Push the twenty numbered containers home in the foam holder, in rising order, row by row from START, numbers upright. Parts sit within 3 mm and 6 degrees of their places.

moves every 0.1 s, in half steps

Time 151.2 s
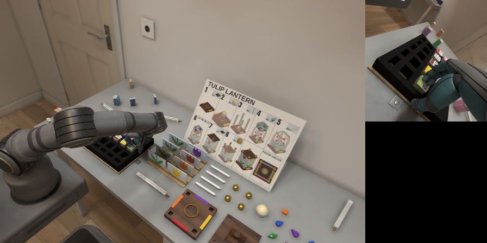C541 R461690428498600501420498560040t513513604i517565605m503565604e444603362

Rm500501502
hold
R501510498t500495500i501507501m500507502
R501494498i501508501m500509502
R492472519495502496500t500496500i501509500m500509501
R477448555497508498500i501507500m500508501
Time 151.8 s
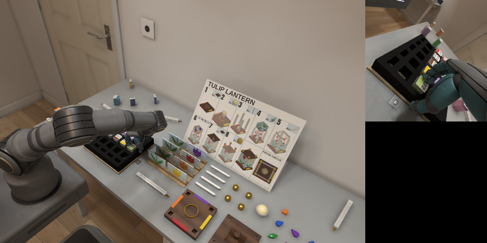C541 R461688429499600500420499561052t513508604i518573606m503573606e443602362

R460440599497518498500i500500499m500502500
R446456633498534499500i500497500m500498499
R437478654500546500500m500497499
R432492663500554500500m500497499
R431498665502558501500
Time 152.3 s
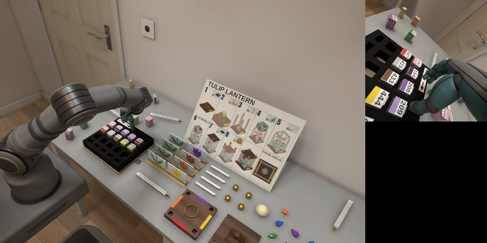C541 R450681457500600498439501579050t513508604i518571606m503571605e440597374

R431500665503560500500
R431500665503560500500
R431498665501560498500
R432500668501560498500
R432498668501560498500
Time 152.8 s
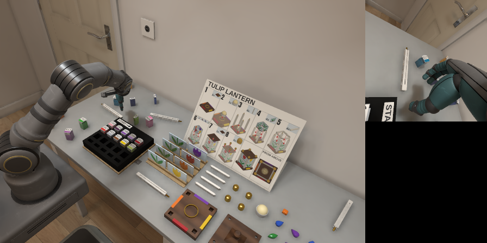C541 R436681490499600498477502597050t513508604i518571606m503571605e432594397

R434500664503560500500
R436502659503560500500
R445508635504554498500
R458514599502544497500
R476516560502530497500
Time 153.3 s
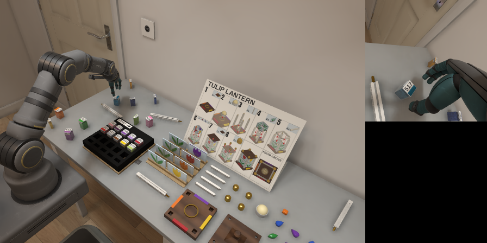C541 R424683518499600499514501599050t513508604i518571606m503571605e411600422

hold
hold
hold
R501500498
hold
R501502498t500503500i500498500m500497500
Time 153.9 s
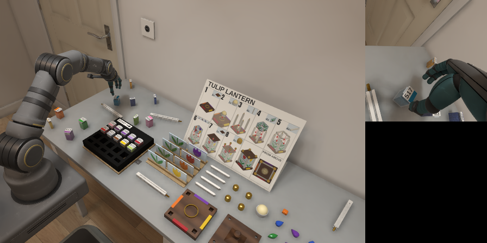C541 R423684520499600499518501598050t513508604i518570606m503570605e407603425

R501522498t500505500i500495500m500495500
R501542498501500498500m500495500
R501554498t500505500i500495500m500495500
R500552500t500504500i500495500m500495500
R501540498t500504500i500494500m500495500
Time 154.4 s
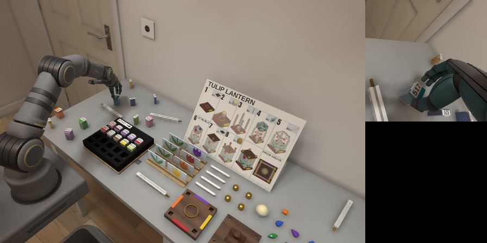C541 R423692520500600500518500598036t513514605i518563606m504563605e407606427

R501526498t500504500i500494500m500495500
R501512498t500504500i500494500m500495500
Rt500504500i500494500m500495500
Rt500504500i500494500m500495500
Rt500502500i500493500m500495500
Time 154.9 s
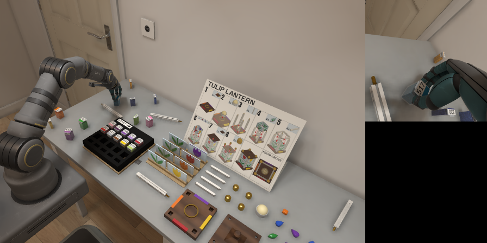C541 R423695520500600500518500598025t513518605i518555606m504556605e407607428

Rt500504499i499496499m500499500
Rt501513497i499492497m500498499
R501494498t502523494i499488495m500495498
R501480498t502525492i499485494m500494497
R501456498500506500500i499484494m500492497
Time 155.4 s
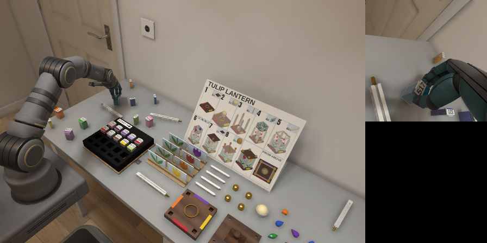C541 R423694520500600500519500598022t513520604i517554605m503555605e407607428

R501424498500512500500
R500408484500530500500i500483494
R497406459500552500500
R493424425500574500500
R492446397500588500500
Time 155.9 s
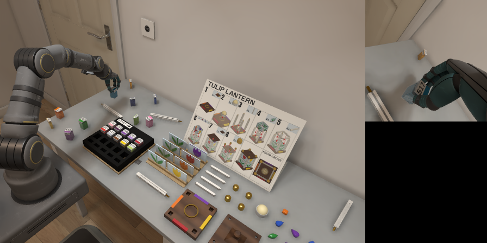C541 R422678513500600500547500588022t513520604i518554605m503555605e395597423

R493468380500594500500
R495482371500596500500
R494492368501596498500
R493494367501596498500
R493498367500596497500
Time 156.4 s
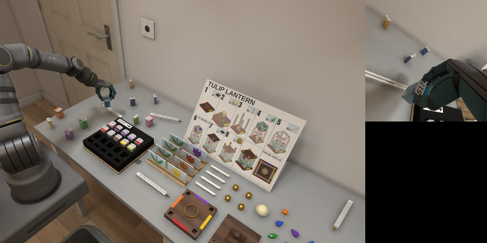C541 R420675487499600501592500540022t513520604i518554605m503555605e372590412

R492498369498596499500
R492500369498596499500
R492500369498596499500
R492504371497596500500
R491510376497594500500
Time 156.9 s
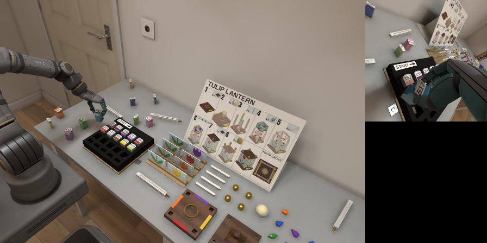C541 R418675461500600501597501474022t513520604i518554605m503555605e362589404

R493518395497586500500
R496526428497568500500
R499524459497546500500
R501516483497524500500
hold
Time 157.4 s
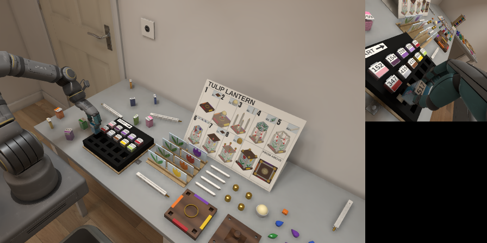C541 R417679449500600500580500440022t513520604i518554605m503555605e359592405

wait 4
R503500500
hold
hold
R504512498500504500500
R507524498497508500500
R507530498
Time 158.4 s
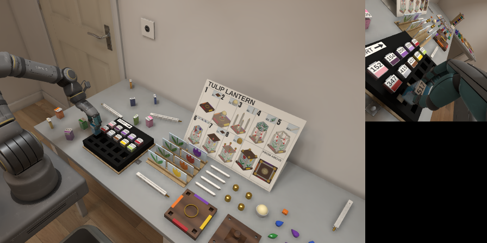C541 R417681449500600499578500438022t513520604i518554605m503555605e359593407

R504526498
R503522500
R501520498
R503528500
R503532500
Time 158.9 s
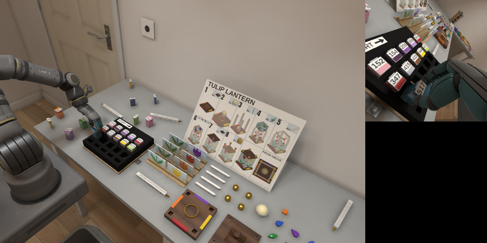C541 R418686449500600499577499437022t512520604i518554605m503555605e359596410

R501530498
hold
hold
hold
hold
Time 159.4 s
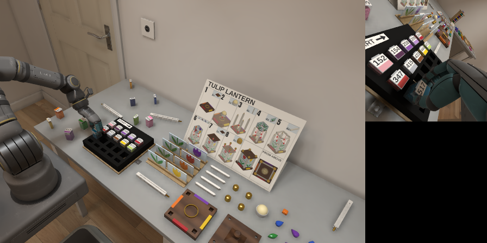C541 R418688448500600499577499437022t512520604i518554605m503555605e359597411

hold
R503504500t502512497i499492498m500496499
R503498500t500501500i500499500m500499500
R503494500t500499500i500501500m500501500
R503488500t500499500i500502500m500502500
R498476503501500498500t500499500i500502500m500502500
R494466508t500498500i500503500m500503500
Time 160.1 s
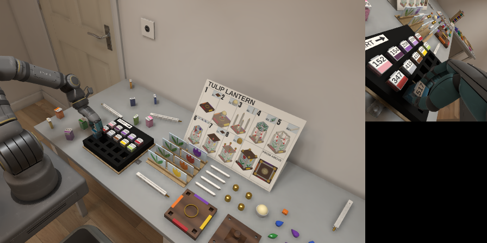C541 R418687449500600499577499437027t512517604i518556606m503557605e359596410

R481470518t500493500i500510500m500508500
R471484528501500498500t501495500i500510500m500508500
R475504526t501497500i500507500
R486522514
R496532505t500501500i499500500
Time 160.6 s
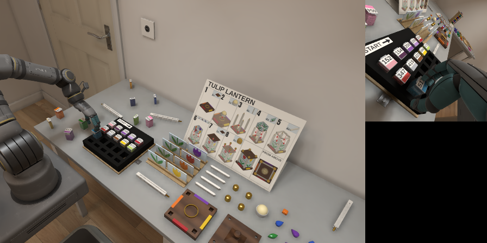C541 R413684453501600499577499437041t513512604i518566606m503565605e357597410

R502538501
R500548500
R498556499i499499500
R498548499
Rm501501502
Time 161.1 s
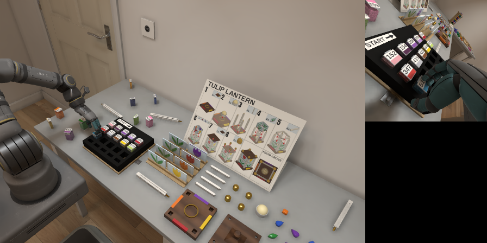C541 R413690453503600499577497437040t513513604i518566605m503565604e356600413

hold
R500522500
Rm501502502
hold
R502514501t500495500i498505501m501508502
R502502501i498506501m501509502
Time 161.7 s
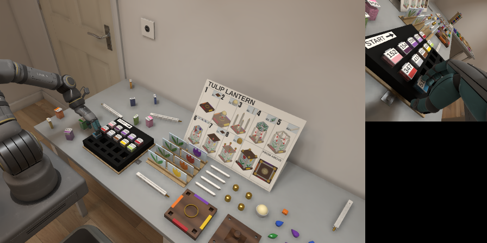C541 R413690453504600498577496437043t513511604i518567605m503566605e356601413

R492480501502496507500i498507501m502510502
R472452501499490507500i499506500m501509502
R442438505495474509500i500502500m500505501e494460447
R407448511489456511500i501499500m499498499
R388474516480438512500i501498500m499496499
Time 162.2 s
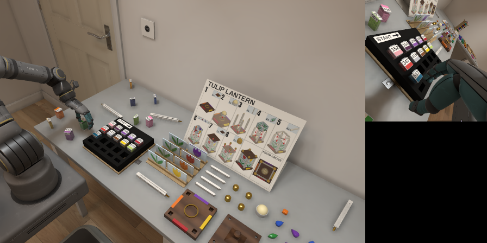C541 R403682454498600495587499450052t513508604i517572606m504574606e355595406

R380496517476428511500m499496499
R396512515477430510500
R426522510481444508500
R458522505488462506500
R483516502493480502500
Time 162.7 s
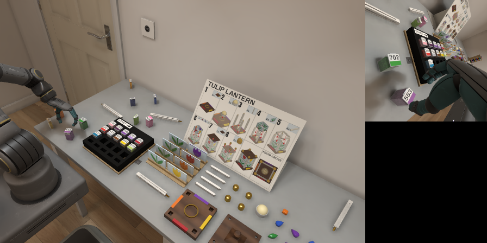C541 R385684456498598480599500489050t513508604i517571606m503571605e352594401

hold
hold
hold
hold
R502520497499500502500t500505500i500496500m500495500
R503542492
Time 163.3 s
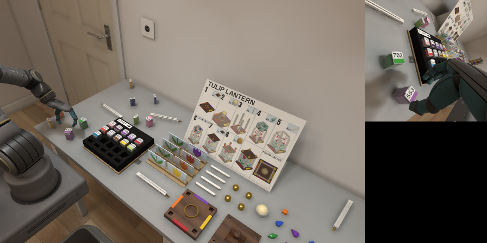C541 R385686456498598480600500491046t513510604i517569606m503569606e352595401

R503554490t500505500i500496500m500495500
R501552488t500504500i500495500m500494500
R502538491t500504500i500495500m500495500
R502526494t500504500i500494500m500494500
R502514497t500504500i500494500m500494500
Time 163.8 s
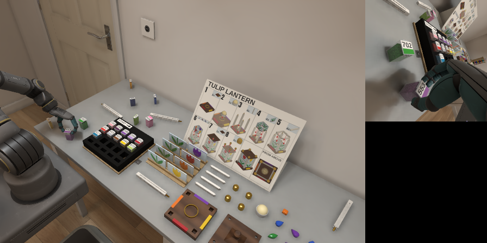C541 R385695454498598479600500491033t513516604i517561606m503560606e349599403

Rt500504500i500494500m500494500
Rt500504500i500494500m500494500
Rt500504500i500494500m500494500
Rt500499500i500494500m500499500
Rt500505499i500496499m500498499
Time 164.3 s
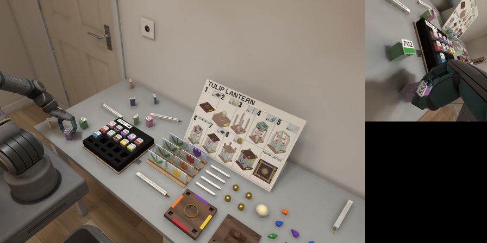C541 R385696454498598479600500491025t513517605i517554606m503555606e349599404

R501490498t501515497i500492497m501496498
R501474498t502524493i500488495m501493497
R504442498t502524493i499486495m500493497
R510406497500506500500t502524493i499485495m500491497
R537392491500516500500
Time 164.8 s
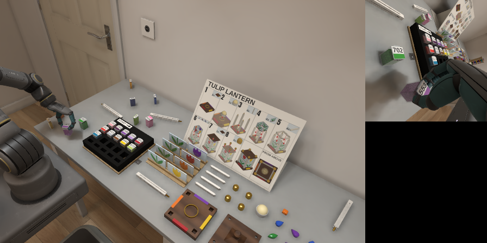C541 R385685454498598480599500490022t513520604i517554605m503554605e352595401

R583406479500532500500
R626438467500544500500t502524492e546470503
R653468458500552500500
R658490454498554499500
R654502456500554500500
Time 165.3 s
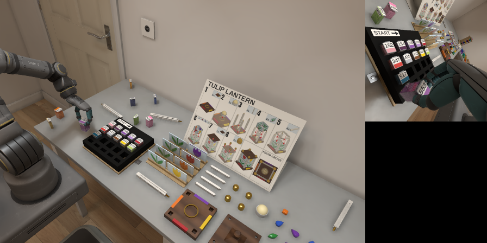C541 R411675447491598481591500459022t513520604i517554606m503554606e361588401

R631514463500548500500
R592524473500540500500
R554526484498526499500
hold
R510508497
